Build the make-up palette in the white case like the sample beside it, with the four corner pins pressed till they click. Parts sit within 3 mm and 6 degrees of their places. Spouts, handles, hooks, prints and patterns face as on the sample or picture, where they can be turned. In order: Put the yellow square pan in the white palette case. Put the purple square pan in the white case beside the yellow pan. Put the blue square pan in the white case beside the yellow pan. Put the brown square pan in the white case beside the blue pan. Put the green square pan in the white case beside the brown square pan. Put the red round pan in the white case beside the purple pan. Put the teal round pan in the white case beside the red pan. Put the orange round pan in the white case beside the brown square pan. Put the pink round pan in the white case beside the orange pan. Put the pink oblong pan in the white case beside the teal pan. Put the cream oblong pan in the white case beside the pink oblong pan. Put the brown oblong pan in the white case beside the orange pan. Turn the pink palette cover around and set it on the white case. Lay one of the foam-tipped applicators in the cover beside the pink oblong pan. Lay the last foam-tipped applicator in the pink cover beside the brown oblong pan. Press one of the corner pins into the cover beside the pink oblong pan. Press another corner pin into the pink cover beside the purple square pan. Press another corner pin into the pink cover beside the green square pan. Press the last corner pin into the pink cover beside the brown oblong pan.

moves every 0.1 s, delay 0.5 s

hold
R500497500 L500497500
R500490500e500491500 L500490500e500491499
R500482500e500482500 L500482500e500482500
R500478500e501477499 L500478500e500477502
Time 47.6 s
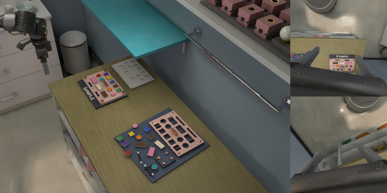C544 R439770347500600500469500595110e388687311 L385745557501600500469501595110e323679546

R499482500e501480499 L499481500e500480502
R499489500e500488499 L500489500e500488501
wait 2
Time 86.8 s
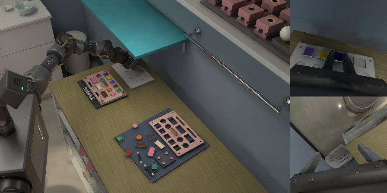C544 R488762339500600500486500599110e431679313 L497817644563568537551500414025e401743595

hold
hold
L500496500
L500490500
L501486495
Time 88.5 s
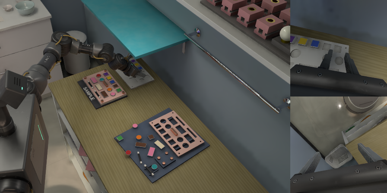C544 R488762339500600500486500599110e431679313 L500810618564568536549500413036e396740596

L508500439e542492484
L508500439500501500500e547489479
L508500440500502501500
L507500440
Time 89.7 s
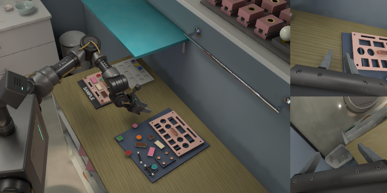C544 R488762339500600500486500599110e431679313 L507810546566568532544500410036e439733574

L503503472e513494466
L502502483e507495479
Le503496489
hold
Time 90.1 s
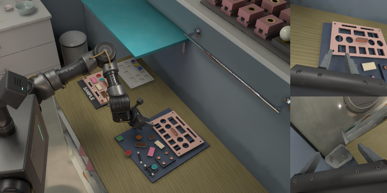C544 R488762339500600500486500599110e431679313 L510811522567568531542500409036e458724548

hold
hold
hold
L500504499
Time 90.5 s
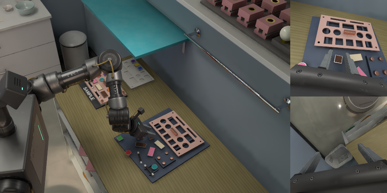C544 R488762339500600500486500599110e431679313 L511812510567568530541500409036e465721532

L500509499500501500500
L500512499
L500512500
L499511500
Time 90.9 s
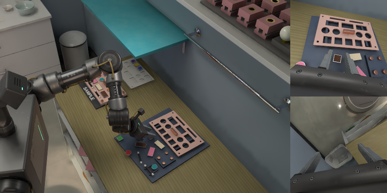C544 R488762339500600500486500599110e431679313 L511812509567568530541500409036e465721532

L499508500
hold
hold
L500500500
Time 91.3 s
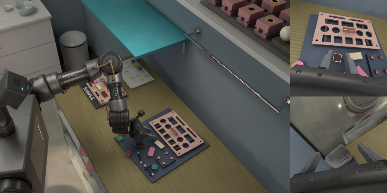C544 R488762339500600500486500599110e431679313 L511814509567568530540500408036e465723532

L500500500500500500494
hold
L500500500500500500494
L500500500500500500494
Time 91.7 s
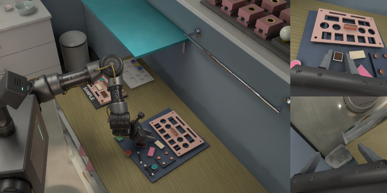C544 R488762339500600500486500599110e431679313 L511818509567568529540500408036e466726531

L500500500500500500494
hold
L500496500
L500490500500500500494
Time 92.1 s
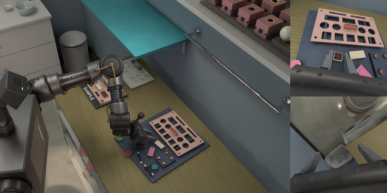C544 R488762339500600500486500599110e431679313 L511818509567568529540500408027e466726531

L499484505
L498482513500499500500
L498485525
L497493536500499500500e483492536
L496498546500499500500e477499547
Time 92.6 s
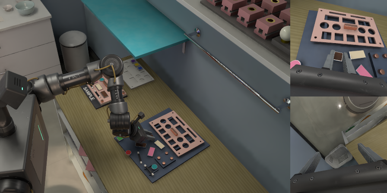C544 R488762339500600500486500599110e431679313 L511818509567568529540500408025e466726531

L496500551499498500500e468510560
L495501555e459521568
L495500557500499500500e452522566
L495500558500499500500
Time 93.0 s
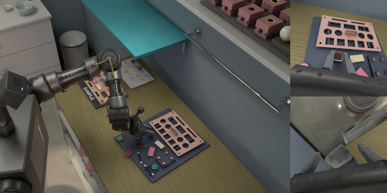C544 R488762339500600500486500599110e431679313 L511811514567568530541500409025e463721537

L495500557500499500500
L495499556500499500500
L495499556500499500500
L495500556500499499500e452517532
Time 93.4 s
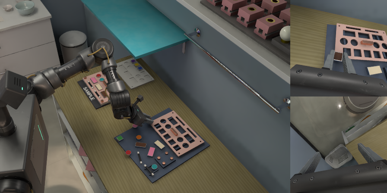C544 R488762339500600500486500599110e431679313 L509811533566569531543500410025e452724559

L495500556500499499500
L495500557500498500500
L495499556
L495499555
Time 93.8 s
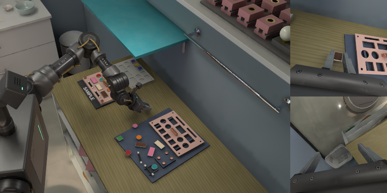C544 R488762339500600500486500599110e431679313 L508811556565569532544500410025e432730579

L495500555501499499500
L495500556500498499500e480502506
L495501557500498500500
L495500556
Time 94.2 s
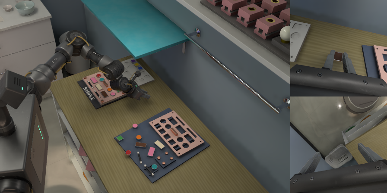C544 R488762339500600500486500599110e431679313 L506811579565569534546500411025e414735590

L495501555501498500500
L495501552
L496501546500498500500
L497502537
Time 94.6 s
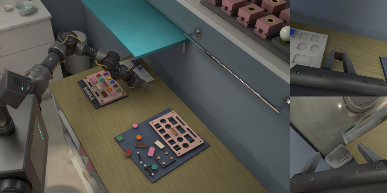C544 R488762339500600500486500599110e431679313 L504811601564568535548500412025e404737594

L498504526500499500500
L499504515
L499502507
hold
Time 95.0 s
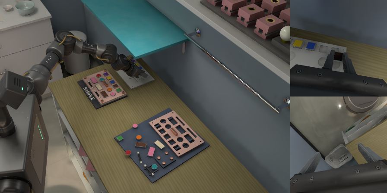C544 R488762339500600500486500599110e431679313 L503811623563568536550500413025e401739594

hold
hold
L500503500
L499506500501499499500
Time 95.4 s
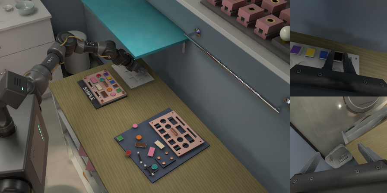C544 R488762339500600500486500599110e431679313 L502813634563569537551500414025e402740594

L499508500
L499509500
L500508500
L501507500
L500505500
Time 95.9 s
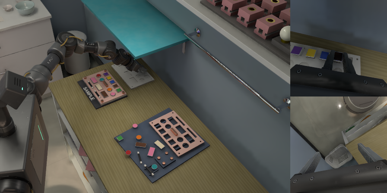C544 R488762339500600500486500599110e431679313 L502813635563568537551500414025e402741594

hold
hold
hold
L500500500500500501510
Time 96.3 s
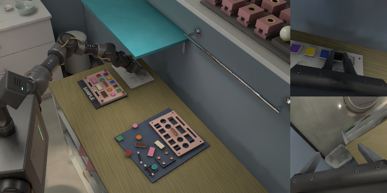C544 R488762339500600500486500599110e431679313 L502816635563568538551500414025e403742594

L500500500500500501507
hold
hold
L500496500
L500490500
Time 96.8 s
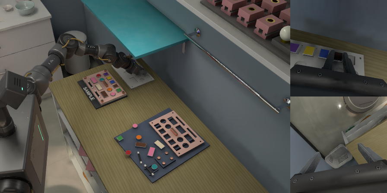C544 R488762339500600500486500599110e431679313 L502818635563568538551500414025e403743594

L499486495499502499500
L497487486499507499500
L494490474500512500504
L492493464500515500500
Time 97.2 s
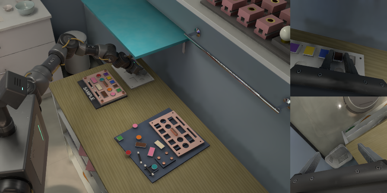C544 R488762339500600500486500599110e431679313 L502818635563568538551501414032e404743594

L490494454500517500500
L489494447500517500500
L488494442500518500500
L488495441499518500500
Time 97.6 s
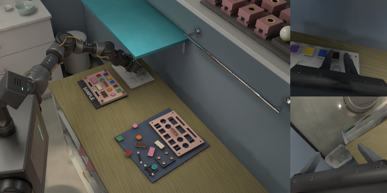C544 R488762339500600500486500599110e431679313 L501813632565568534546500411032e400741595

L487497441499518500500
L487499441499518500500
L487500441500517500500e490500501
L488500440500518500500e494499501
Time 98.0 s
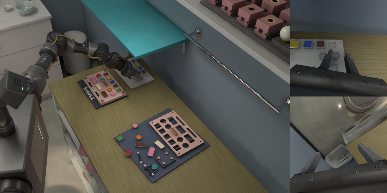C544 R488762339500600500486500599110e431679313 L497811616570568521528500404036e390741597

L488500441500518500500e497499501
L487501441499518501500
L487501441499518501500
L487500442499518500500
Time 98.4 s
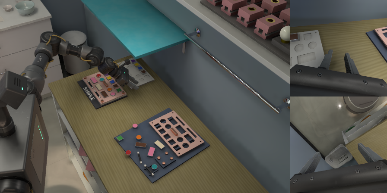C544 R488762339500600500486500599110e431679313 L492809590573568501502500400036e382742597

L487500442500517500500
L488499442500517500500
Re500501500 L488500442500518500500e520495499
L487501443499518500500e523495498
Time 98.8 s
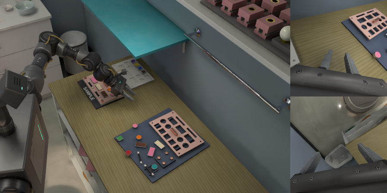C544 R488762339500600500486500599110e432679312 L486809567571568484478500403036e380742597

L487501442499517500500e527496497
L487503441500517500500e532497495
L488504445500517500500e533497494
L489504452500518500500
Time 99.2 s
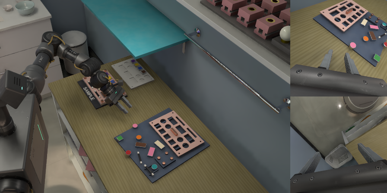C544 R488762339500600500486500599110e432679313 L482809546566568470458501409036e384742597

L492502463500516501500
L494501473499514500500
L496501483499509500500
L498501493500505500500
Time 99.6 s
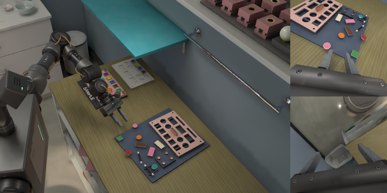C544 R488762339500600500486500599110e431679313 L477810523558568455438500422036e394740596

hold
L500500500500500500500
L500500500
hold
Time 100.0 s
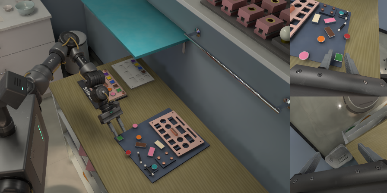C544 R488762339500600500486500599110e431679313 L473811506545568442421500438036e405739593

L500504501
L500509500
L500513500
L500513500
L500511501
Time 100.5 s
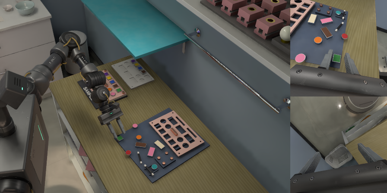C544 R488762339500600500486500599110e431679313 L472811505544568441420500440036e407739593

L500507500
L500504500
hold
hold
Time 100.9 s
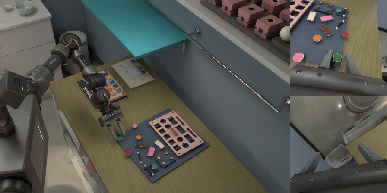C544 R488762339500600500486500599110e431679313 L472815505544568441420500440036e408741592

L500499500500500500494
hold
hold
L500500500500500500494
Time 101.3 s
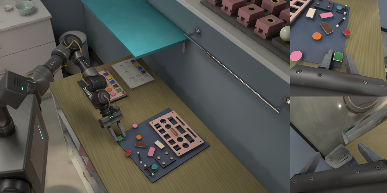C544 R488762339500600500486500599110e431679313 L472818506544568441420500440036e408743592

hold
L500500500500500500494
hold
L500500500500500500494
L500499500
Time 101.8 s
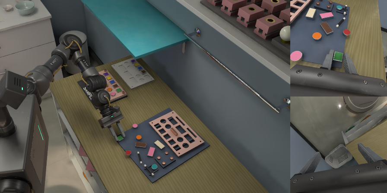C544 R488762339500600500486500599110e431679313 L473818506544568441420500440025e408743592

L500494500
L500488501
L502488508500496500500
L505492517500491500500e487494503
L508495529500486500500
L511495539500484500500
L513494547500483500500
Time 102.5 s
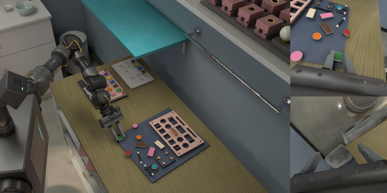C544 R488762339500600500486500599110e431679313 L473817506544568441420500440025e408742592

L514494553500482500500
L514495554500482500500
L515497554501483500500
L516498554501483500500
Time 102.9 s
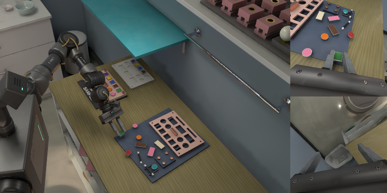C544 R488762339500600500486500599110e431679313 L474813512550568446427500432025e403740594

L515500555500482500500e488499501
L515500554500482500500
L515500554500482500500
L515500555501483500500
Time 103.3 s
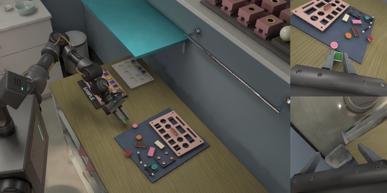C544 R488762339500600500486500599110e431679313 L480811532561568459445499417025e391741596

L514500554501483500500
L515500554501483500500
L515500555500482500500
L515500554500482500500
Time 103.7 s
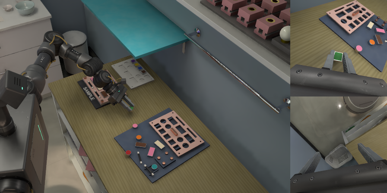C544 R488762339500600500486500599110e431679312 L486811553569568475466499406025e386741597

Re500501500 L515500554501482500500e512496499
L515500554501482500500e516496498
L515499554501483499500e518497498
L514501555500483500500e522497497
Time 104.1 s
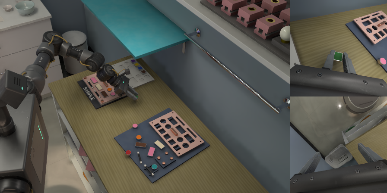C544 R488762339500600500486500599110e432679312 L492811575572569492489500401025e385741597

L514502553500483500500
L513502547500482500500
L511501540501482500500
L509502529501485500500
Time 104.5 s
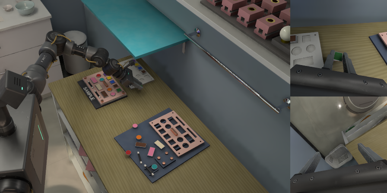C544 R488762339500600500486500599110e431679312 L499811596572568509513500401025e390740597

L505504520501489500500
L503503510500493500500
L500502504500497500500
L500500500
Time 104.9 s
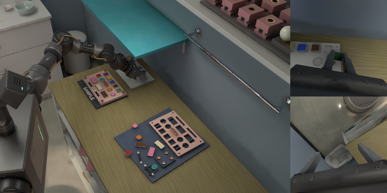C544 R488762339500600500486500599110e431679312 L504811617568568526536499407025e399740595

hold
hold
L501503499
L501506499
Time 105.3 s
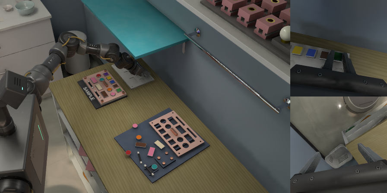C544 R488762339500600500486500599110e431679312 L507813626563568537551500414025e405740593

L500509499501500500500
L500509500
L499509500
L500507500
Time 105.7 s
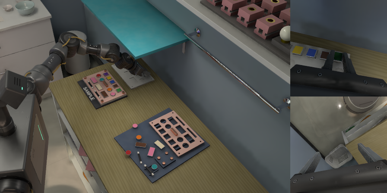C544 R488762339500600500486500599110e432679312 L507813627563568537551500414025e406740593

L500504500
hold
L499501500
hold
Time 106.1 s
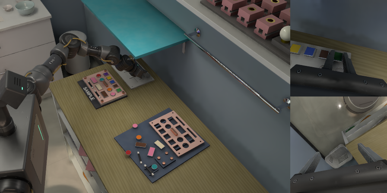C544 R488762339500600500486500599110e432679312 L507816626563568538551501414025e407742593

hold
L500501500500500500510
L500501500500500500507
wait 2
L500496500
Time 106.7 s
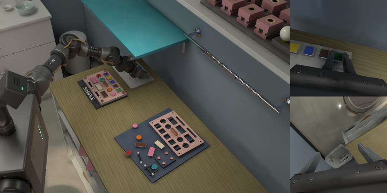C544 R488762339500600500486500599110e432679312 L507817626563568538551501414025e407742593

L500489500
L499485495499499500500
L498486486
L496491475499498501506
L495494464500497501500e499491500
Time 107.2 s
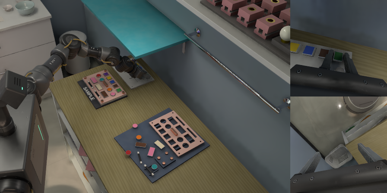C544 R488762339500600500486500599110e432679312 L507818626563568538551500414032e407743593

L494495454500496501500
L492494447500497501500
L491494444499497501500
L491494442499497501500
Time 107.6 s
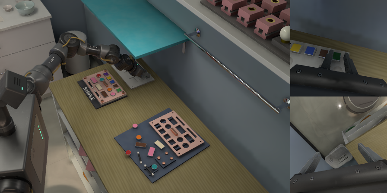C544 R488762339500600500486500599110e432679312 L507813624563568538552500415032e405741593

L491497442499496501500
L492498441499496502500e536490486
L492500442499496502500e542486480
L492500442
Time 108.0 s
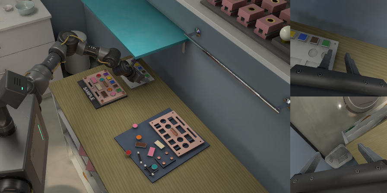C544 R488762339500600500486500599110e432679312 L504811607560569540556500417038e405738593

L491501442499497501500
L492500442499496501500e561478456
L492500442499496502500e566465441
L492500442500496502500e567459425
